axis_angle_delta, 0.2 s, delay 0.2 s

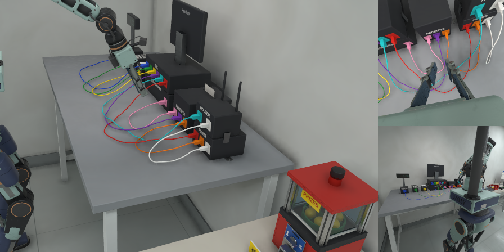R 560 -326 1028, 44 1 -90, 2 -100 -1, 28. Base. Camera 163 -1550 1547, 40 80 -46, 91 -41 8

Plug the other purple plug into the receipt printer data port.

position: -0.1 0.0 7.2; rotation: -0.74 -0.67 -0.02 0.1; gripper: 8.8
